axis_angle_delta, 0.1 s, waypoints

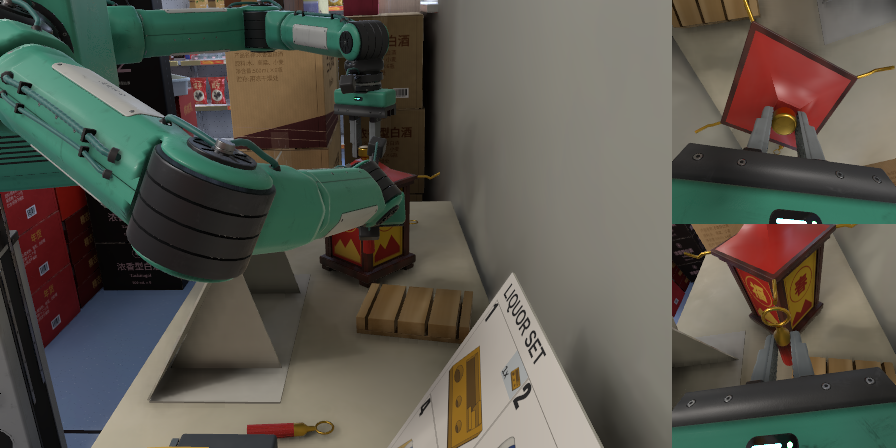R 558 -102 172, 20 83 -52, 97 -23 1, 16. L 600 73 252, -1 1 -100, -72 69 1, 27. Base. Camera 321 -1038 528, 18 92 -35, 98 -20 -4

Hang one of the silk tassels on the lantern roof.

right position: 0.1 1.1 -0.2; rotation: -0.99 0.09 -0.13 0.9; gripper: 0.0
left position: 0.0 0.0 0.3; rotation: -0.32 -0.11 0.94 0.4; gripper: 0.0
base: 0.1 0.0 0.0
